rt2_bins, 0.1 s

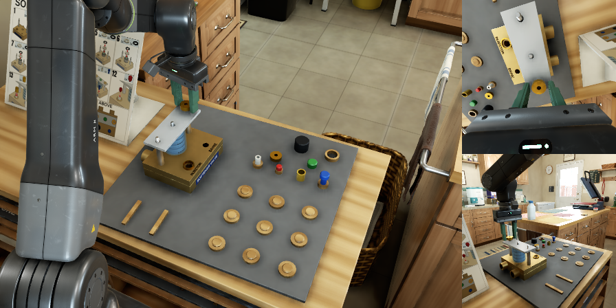R 613 121 976, 0 0 -100, 18 98 0, 38. Base. Camera -120 -365 1677, 63 32 -71, 44 -90 -1

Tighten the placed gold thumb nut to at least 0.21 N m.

0 128 128 128 128 128 168 167 128 128 128
